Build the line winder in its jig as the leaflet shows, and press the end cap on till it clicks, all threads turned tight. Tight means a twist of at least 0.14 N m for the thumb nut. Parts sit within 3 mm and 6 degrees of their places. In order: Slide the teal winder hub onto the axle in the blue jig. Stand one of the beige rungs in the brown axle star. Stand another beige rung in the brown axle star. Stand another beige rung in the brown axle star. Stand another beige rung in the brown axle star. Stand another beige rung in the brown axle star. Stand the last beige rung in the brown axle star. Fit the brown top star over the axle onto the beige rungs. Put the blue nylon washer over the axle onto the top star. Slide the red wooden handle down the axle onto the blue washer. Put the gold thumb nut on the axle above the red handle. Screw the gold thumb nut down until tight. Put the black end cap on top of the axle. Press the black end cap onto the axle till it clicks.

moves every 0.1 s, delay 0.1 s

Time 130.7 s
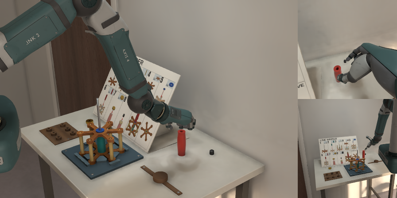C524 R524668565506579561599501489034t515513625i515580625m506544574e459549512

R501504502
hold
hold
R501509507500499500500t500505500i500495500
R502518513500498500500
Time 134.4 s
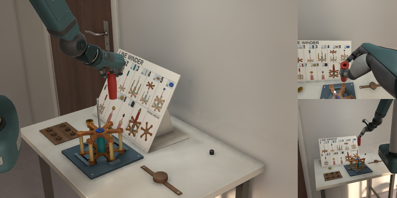C524 R463619572487579560597500522011t515528624i516564626m507545564e410506490

R477499503500495500500
R488503503
hold
hold
hold
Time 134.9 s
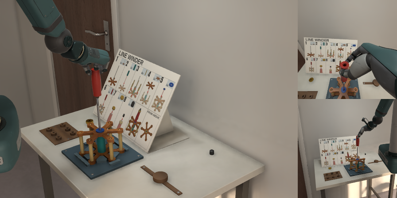C524 R455618572483579559596500528011t515528624i516564626m507545564e408506489

hold
hold
R500505500t502511497m500500499
R500510500
R500512500
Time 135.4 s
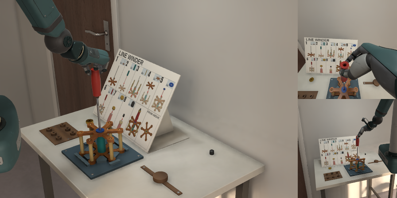C524 R454619572483579559596500528011t516528624i516564626m507545563e409506491

R500513500
R500519500
R500527500
R500534500
R500537500
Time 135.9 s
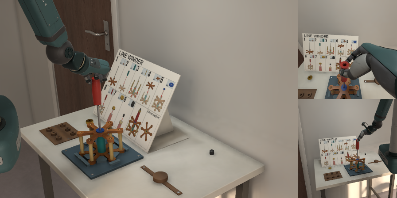C524 R455629573483579559596500528011t516528624i516564626m507545563e416511501

R500538499
R500537500
R501530500
R500522500
R500515499
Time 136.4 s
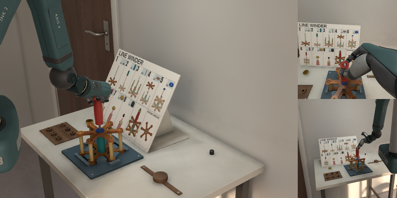C524 R455647573483579559596500528011t516528624i516564626m507545563e426522515

R500511499
R501506500
R500502500
hold
hold
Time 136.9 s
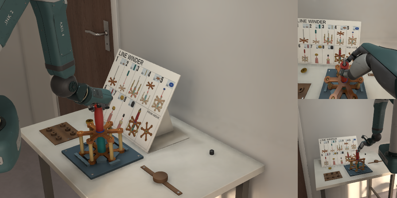C524 R454651572483579559596500528012t516528624i516563626m507545563e428525518

Rt501509498i500492497
Rt500503499i500497499
Rt500499500i500501500
Rt500497500i501503500
Rt500495500i500505500
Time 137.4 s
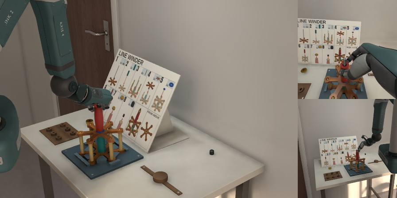C524 R455651572483579559596500528014t516526624i516565626m507545563e428525518

Rt499483500i500518500m500499505
Rt500486500i500516500m500499506
Rt500491500i500511500m500500506
Rt500498500i500503500m500500506
Ri499500500m500500505
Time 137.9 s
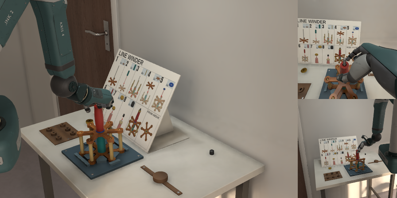C524 R455651572483579559596500528037t515511624i516582626m507544570e428525518

R500499499m500500504
R502493495500501500500
R503486489500502500500
R503480485500503500500
R503479484500503500500
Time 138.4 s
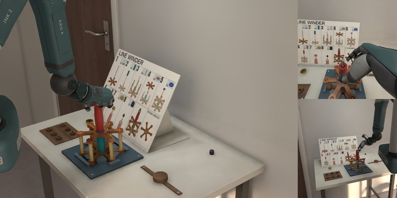C524 R455647570484579559596500526037t515511624i515582626m507544574e426520513

R501481491499500499500
R499484500497497497500
R495488513496491495500
R491493524495487493500
R488498530494485492500
